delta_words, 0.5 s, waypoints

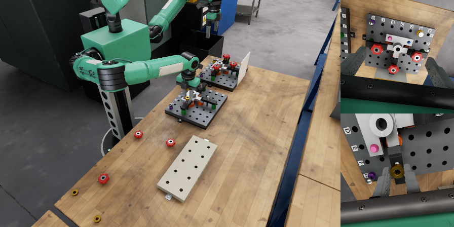R 64 710 901, 0 100 0, 84 0 -54, 25. L 232 538 1306, -1 100 0, 51 1 86, 110. Base. Camera 824, -3 67 74, 100 4 0

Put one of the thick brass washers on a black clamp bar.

R left 1 down 8 close 25 L right 0 B500500500
